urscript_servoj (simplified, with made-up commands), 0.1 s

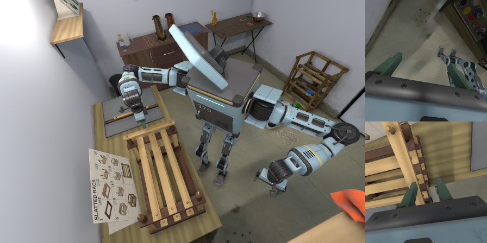R joints 122 61 -89 118 103 -99 92, 398 -288 326, 1 0 -100, -56 -83 0, 44. L joints 116 101 -117 134 -103 80 -145, 261 436 135, 0 -1 -100, 0 -100 1, 110. Torso joints 483. Base. Camera 717 329 1084, -46 -44 -77, -60 80 -9
right: servoj([2.1227, 1.0685, -1.5538, 2.0613, 1.8022, -1.7331, 1.6098])
right: rq_move(154)
left: servoj([2.0277, 1.7668, -2.0351, 2.3455, -1.7934, 1.3919, -2.5360])
left: rq_move(0)
set_torso([0.483])
set_base([0.000, 0.000, 0.0000])

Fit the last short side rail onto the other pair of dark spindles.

right: servoj([2.0940, 1.2175, -1.5434, 2.0380, 1.7562, -1.7686, 1.4274])
left: servoj([2.0274, 1.7673, -2.0353, 2.3442, -1.7932, 1.3913, -2.5380])
set_base([0.000, 0.000, -0.0001])
